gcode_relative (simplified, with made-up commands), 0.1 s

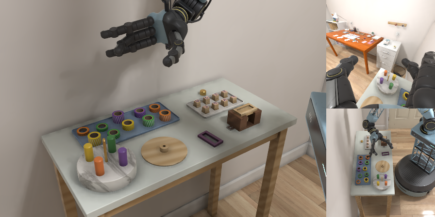R 601 -83 346, 28 93 -23, 96 -29 1, 124, tips 0 -76 176, 30 119 162, 0 71 178, -30 119 162. Camera 368 702 676, 19 -83 -52, -98 -22 -1

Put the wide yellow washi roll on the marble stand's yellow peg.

G91 G1 X6.0 Y-1.2 Z-0.4 A-1.6 B5.8 C0.3 S108.9
M100 (thumb) 0.0 2.5 0.2
M100 (middle) 0.0 -3.3 0.1
